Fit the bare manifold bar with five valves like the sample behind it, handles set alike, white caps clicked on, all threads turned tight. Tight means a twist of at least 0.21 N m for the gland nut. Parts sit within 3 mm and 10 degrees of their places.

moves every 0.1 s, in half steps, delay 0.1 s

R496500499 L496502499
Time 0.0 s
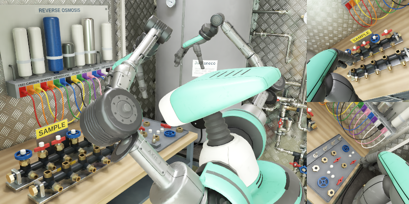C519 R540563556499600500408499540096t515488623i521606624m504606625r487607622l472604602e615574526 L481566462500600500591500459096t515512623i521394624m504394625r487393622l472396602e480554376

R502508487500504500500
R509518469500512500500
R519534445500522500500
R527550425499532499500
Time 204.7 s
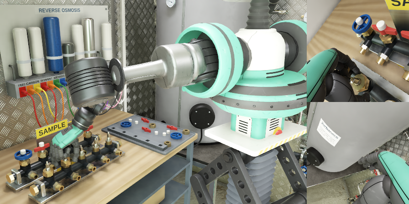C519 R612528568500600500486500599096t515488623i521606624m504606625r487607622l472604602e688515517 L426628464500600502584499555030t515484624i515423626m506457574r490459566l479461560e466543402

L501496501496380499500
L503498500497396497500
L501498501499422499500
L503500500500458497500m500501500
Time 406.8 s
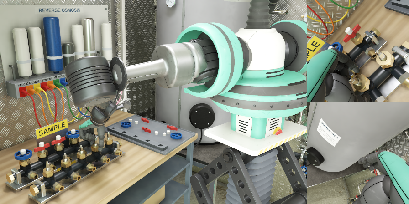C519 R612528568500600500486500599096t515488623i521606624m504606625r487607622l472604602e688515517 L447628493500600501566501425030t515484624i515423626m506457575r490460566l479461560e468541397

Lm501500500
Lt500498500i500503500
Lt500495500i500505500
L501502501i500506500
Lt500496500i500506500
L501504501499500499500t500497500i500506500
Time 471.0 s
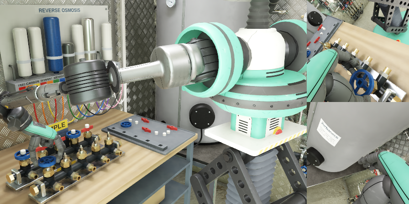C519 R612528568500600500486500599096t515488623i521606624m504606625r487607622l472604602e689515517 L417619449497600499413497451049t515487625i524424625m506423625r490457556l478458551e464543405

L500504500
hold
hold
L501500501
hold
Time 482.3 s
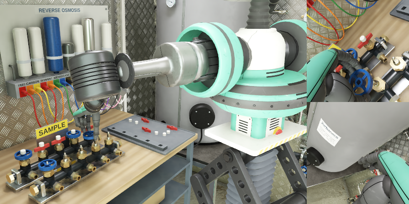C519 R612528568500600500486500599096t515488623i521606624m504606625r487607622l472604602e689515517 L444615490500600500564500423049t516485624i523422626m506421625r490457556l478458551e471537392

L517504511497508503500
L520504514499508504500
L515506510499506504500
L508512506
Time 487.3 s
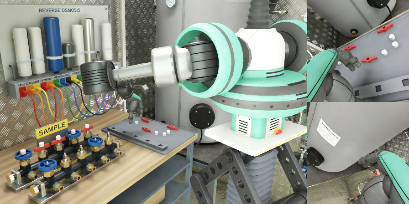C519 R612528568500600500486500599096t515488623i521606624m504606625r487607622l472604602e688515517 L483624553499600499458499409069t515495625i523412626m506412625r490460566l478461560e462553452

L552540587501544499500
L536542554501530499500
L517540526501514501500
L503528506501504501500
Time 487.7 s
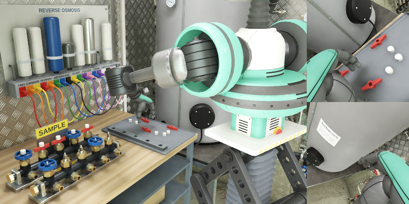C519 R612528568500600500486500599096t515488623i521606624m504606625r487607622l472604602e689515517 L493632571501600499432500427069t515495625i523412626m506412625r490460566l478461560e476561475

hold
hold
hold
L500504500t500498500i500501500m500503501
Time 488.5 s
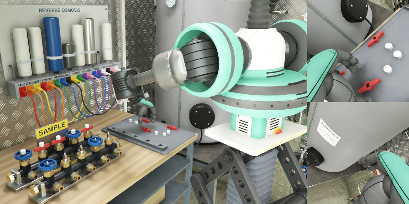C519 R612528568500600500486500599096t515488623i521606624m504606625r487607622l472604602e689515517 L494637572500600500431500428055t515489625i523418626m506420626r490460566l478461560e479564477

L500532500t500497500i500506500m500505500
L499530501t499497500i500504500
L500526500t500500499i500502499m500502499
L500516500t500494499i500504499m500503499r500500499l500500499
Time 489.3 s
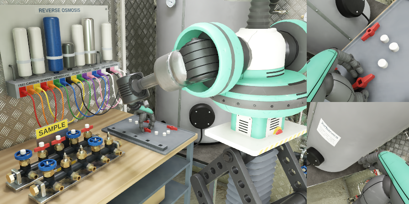C519 R612528568500600500486500599096t515488623i521606624m504606625r487607622l472604602e689515517 L493646572500600500431500428033t515477624i524430625m506430625r490460566l479461559e484568479

Lt500493499i500503500m500502500r500500497
Lt499502501i500499501m500500501r500500502l500500502
L500498500t499501502i500502501m500503501
L500496500i500503501
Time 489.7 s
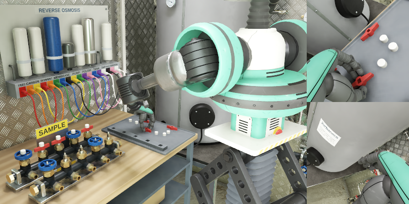C519 R612528568500600500486500599096t515488623i521606624m504606625r487607622l472604602e689515517 L493646571500600500430500428022t515471624i523434625m506433625r490460564l479461558e483568479

Lt500497500i500504500m500505500
Lt500495500i500505500m500505500
L500498500t500495500i500505500m500505500
Lt500501500i500505500m500505500
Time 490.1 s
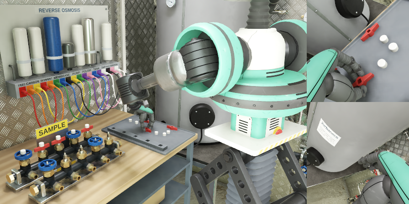C519 R612528568500600500486500599096t515488623i521606624m504606625r487607622l472604602e689515517 L493645571500600500430500429015t515468625i523438626m506439626r490460566l478461559e483568479

Lt500496499i500501499m500501499
Lt501491497i500502498m500502498r500500498l501500498
Lt501485495i499503498m500503497r500500497
L500496500t501488496i499505499r500500497l501500497
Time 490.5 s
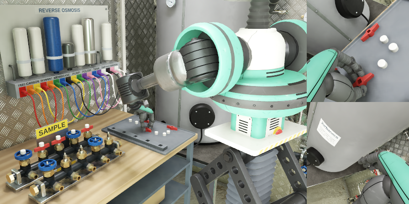C519 R612528568500600500486500599096t515488623i521606624m504606625r487607622l472604602e689515517 L493645571500600500430500428013t515467624i524439625m507440625r490460565l479461558e483568479

L497480497500498500500m499505498r500500497
L493460490500494500500t501491497i499507498m499506498r500500497l501500498e465476479
L478450466500482500500r500500497l500500498e435464443
L461450437500466500500
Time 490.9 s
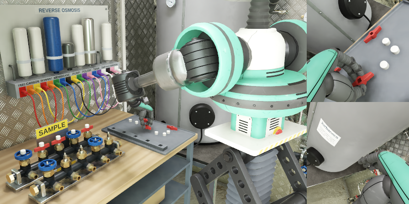C519 R612528568500600500486500599096t515488623i521606624m504606625r487607622l472604602e689515517 L493640570500600500432500426012t515466624i524439625m506440625r490460561l479461555e480566477

L447450412500454500500r500499497l500499498
L443444402500450500500
L443442399500448497500
L444442401500446497500m500504499r499499498l500499498
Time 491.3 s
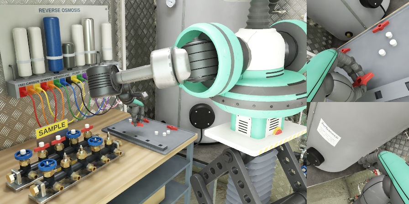C519 R612528568500600500486500599096t515488623i521606624m504606625r487607622l472604602e688515517 L481629553499600500459500409011t515466624i524439625m506441625r490459558l479460553e464556455

L443442402499446499500e477452382
L443442402499446499500e490456387
L440442402499446499500t500490497m500504498r500498499l500499499e501462387
L439448398499446499500
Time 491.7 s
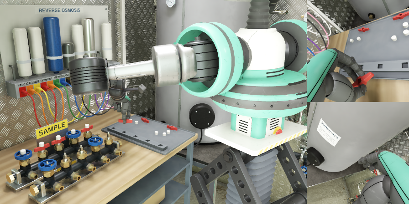C519 R612528568500600500486500599096t515488623i521606624m504606625r487607622l472604602e689515517 L470618533500600501495501400011t515466624i524439625m506440625r490458556l478459551e459546430

L436462395499444499500
L434476393497442500500
L432490391497442500500
L432498391497440500500
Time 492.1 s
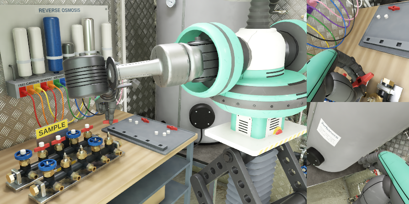C519 R612528568500600500486500599096t515488623i521606624m504606625r487607622l472604602e689515517 L457610511500600501534501406011t515466624i524440625m506440625r490457556l478458551e463541408

L430502389499440499500
L434502391499442499500
L439500401499446499500
L448502416497454500500e529492458
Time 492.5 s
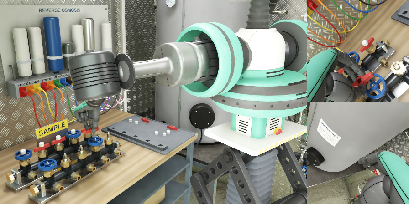C519 R612528568500600500486500599096t515488623i521606624m504606625r487607622l472604602e689515517 L443611489500600501569500428011t515466624i524440625m506440625r490457556l478458551e471536391

L464514443499470501500
L482526470499484501500
L493522490
hold
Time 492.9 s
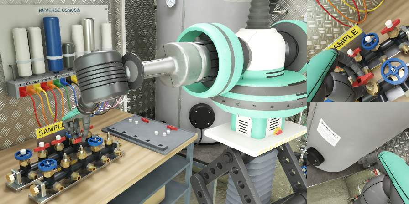C519 R612528568500600500486500599096t515488623i521606624m504606625r487607622l472604602e688515517 L437614479500600500582500442011t515466624i524440625m506440625r490457556l478458551e476535386

hold
hold
L503504497503506503500
L506510494504510507500
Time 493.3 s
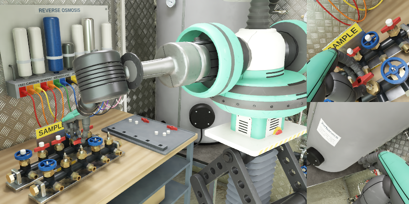C519 R612528568500600500486500599096t515488623i521606624m504606625r487607622l472604602e688515517 L437614479500600500581500442011t515466624i524440625m506440625r490457556l478458551e475535386

L504514493503508506500
L503514497501504501500
L500514500
L500512503
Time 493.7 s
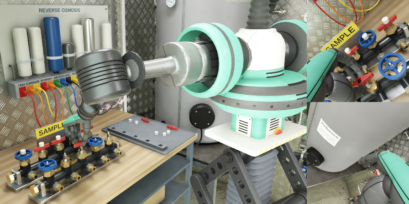C519 R612528568500600500486500599096t515488623i521606624m504606625r487607622l472604602e688515517 L437617478497600502579504438011t515466624i524440625m506440625r490457556l478458551e476535385

L500510500
L499506499
L499506499
L500506500
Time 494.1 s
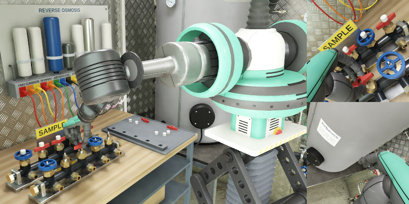C519 R612528568500600500486500599096t515488623i521606624m504606625r487607622l472604602e688515517 L437619478497600502579503438011t515466624i524440625m506440625r490457556l478458551e476535386

hold
L500502500
hold
hold
L500504500
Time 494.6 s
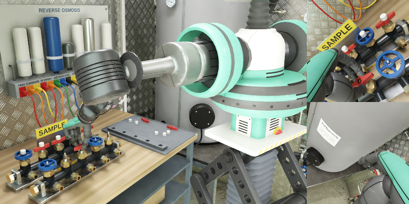C519 R612528568500600500486500599096t515488623i521606624m504606625r487607622l472604602e688515517 L437620478497600502579503438011t515466624i524440625m506440625r490457556l478458551e475536386

L500510500
L500512500
L500512500
hold
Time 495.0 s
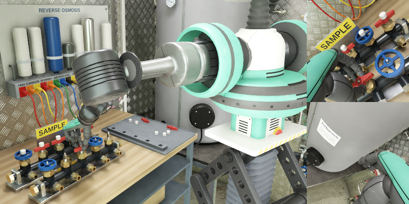C519 R612528568500600500486500599096t515488623i521606624m504606625r487607622l472604602e688515517 L437622478497600502579503438011t515466624i524440625m506440625r490457556l478458551e475536387

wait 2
Lt501495499i499503499m500502499
Lt500501500i500501500m500501500
Li500499500m500499500
Lt500501500i500498500m500498500
Lt500501500i500497500m500497500
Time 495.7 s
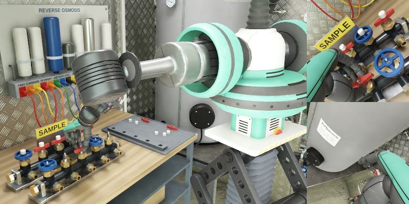C519 R612528568500600500486500599096t515488623i521606624m504606625r487607622l472604602e688515517 L437622478497600502579504438014t515468624i524439625m506440625r490457556l478458551e475536387

Lt500503500i500497500m500497500
Lt500509500i500492500m500491500r500502504l500501503
Lr500501503
Lr500502507l501502506
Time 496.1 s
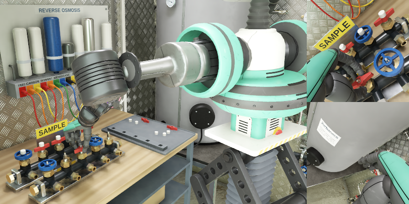C519 R612528568500600500486500599096t515488623i521606624m504606625r487607622l472604602e688515517 L437623478497600502579503438023t515472624i524434625m506435625r490458557l478458551e475536387

Li500498500r500500504l500501503
Lr500500504l500500503
Lr500500502l500500502
Lr500500502
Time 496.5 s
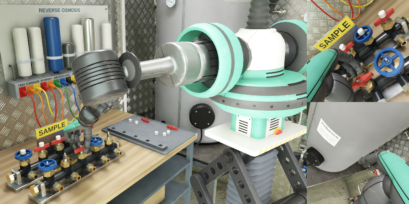C519 R612528568500600500486500599096t515488623i521606624m504606625r487607622l472604602e688515517 L437623478497600502579503438033t515477624i524429625m506429625r490459563l478460557e475536387

hold
L504488504r500501501l501500501
L508470509500502500500r500501501
L524452527500506500500r500501501
L543444550499512499500l500501501
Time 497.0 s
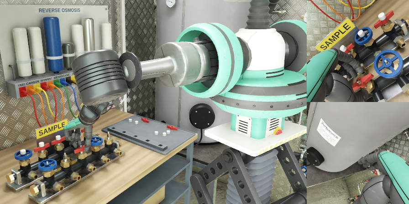C519 R612528568500600500486500599096t515488623i521606624m504606625r487607622l472604602e688515517 L438621478497600502579503438034t515477624i524429625m506429625r490459565l478460559e475536387

L564454577499518499500
L580474593499522499500
L588492601500522500500
L590500603500524500500
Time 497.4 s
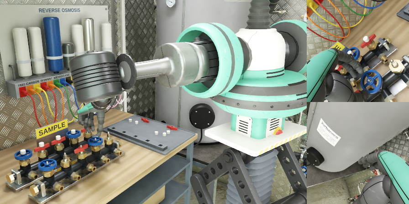C519 R612528568500600500486500599096t515488623i521606624m504606625r487607622l472604602e688515517 L450611492498600502571503430034t515477624i524429625m506429625r490460566l478461560e471537392

L590504603500524500500e455524603
L588512601497524500500
L588520601499522501500
L590528600500522500500
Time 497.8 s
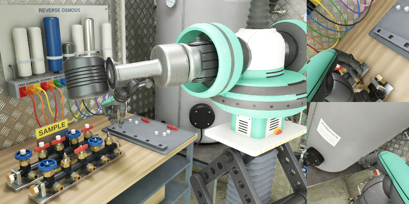C519 R612528568500600500486500599096t515488623i521606624m504606625r487607622l472604602e688515517 L468612513498600501558502419034t515477624i524429625m506429625r490460566l478461560e461542412

L587528600501522499500
L587528600500524500500e502530619
L588530598500524500500e512524620
L587530600500524500500e523524618
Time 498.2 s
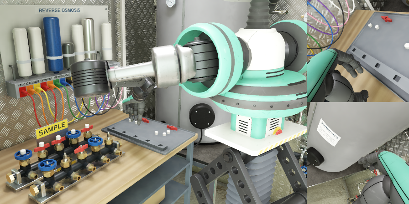C519 R612528568500600500486500599096t515488623i521606624m504606625r487607622l472604602e688515517 L486618533499600501545501411034t515477624i524429625m506429625r490460566l478461560e459549436

L587528600501522499500e533526613
L587528600501522499500e543526609
L587530600500522500500e553526605
L587530600500524500500e563522601
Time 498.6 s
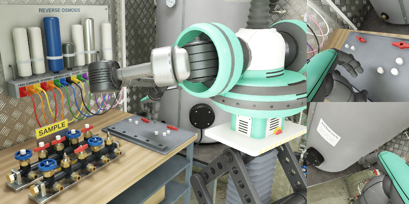C519 R612528568500600500486500599096t515488623i521606624m504606625r487607622l472604602e688515517 L504624554499600500530501405034t515477624i524429625m506429625r490460566l478461560e465554460

L583530593501522499500e567520591
L574530584501520499500
L556530565501516499500
L531534540
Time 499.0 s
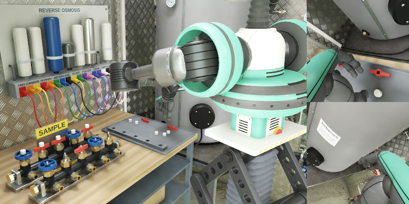C519 R612528568500600500486500599096t515488623i521606624m504606625r487607622l472604602e689515517 L521630573500600500515500401034t515477624i524429625m506429625r490460566l478461560e479558480

L510530516
L499518501
L496504499
hold
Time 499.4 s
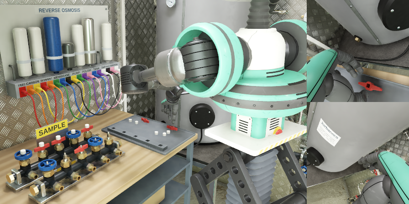C519 R612528568500600500486500599096t515488623i521606624m504606625r487607622l472604602e689515517 L526636578500600500511500401034t515477624i524429625m506429625r490460566l478461560e485562484

L500500500500502500500
L500500500
hold
hold
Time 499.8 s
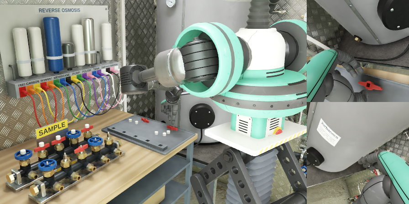C519 R612528568500600500486500599096t515488623i521606624m504606625r487607622l472604602e689515517 L525636578500600500510500401034t515477624i524429625m506429625r490460566l478461560e484562484

L500504511510500501500
L500510523518500502500
L501516527521500502500
L500514525521500502500
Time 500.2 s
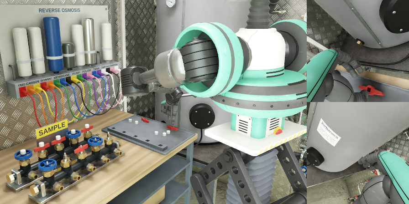C519 R612528568500600500486500599096t515488623i521606624m504606625r487607622l472604602e689515517 L525637581499600508510508401034t515477624i524429625m506429625r490460566l478461560e485563484

L500516517514500503500
L499518507
L501516501
L500512500
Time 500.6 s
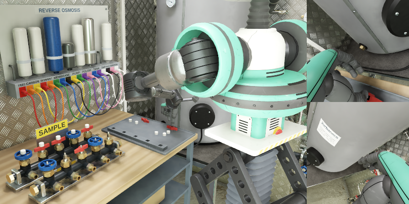C519 R612528568500600500486500599096t515488623i521606624m504606625r487607622l472604602e689515517 L525641584498599516510516402034t515477624i524429625m506429625r490460566l478461560e487567483

L500508500
Le499498501
Lt502501501
hold
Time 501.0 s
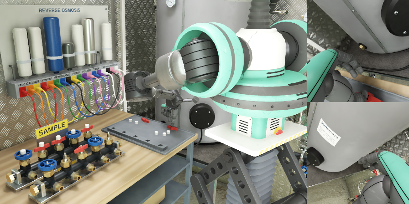C519 R612528568500600500486500599096t515488623i521606624m504606625r487607622l472604602e689515517 L525641584498599516510516402033t514477624i524429625m506429625r490460566l478461560e488568484

L497506497
L493506493
L490504487t502502501
L489502489
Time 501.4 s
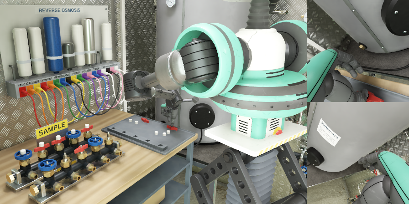C519 R612528568500600500486500599096t515488623i521606624m504606625r487607622l472604602e688515517 L525641584498599516510516402031t516475624i524429625m506429625r490460566l478461560e487567483

L493500493t500505501
L496496499
L499490499t499505500
L499484499
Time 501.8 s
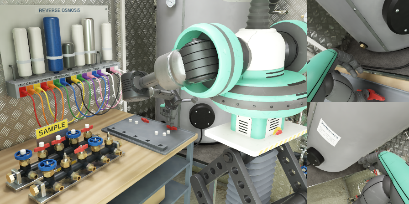C519 R612528568500600500486500599096t515488623i521606624m504606625r487607622l472604602e688515517 L524641583498599516510516402034t516478625i524429625m506429625r490460566l478461560e486567482

L500480500t499501500
L500484500t499498500
hold
hold
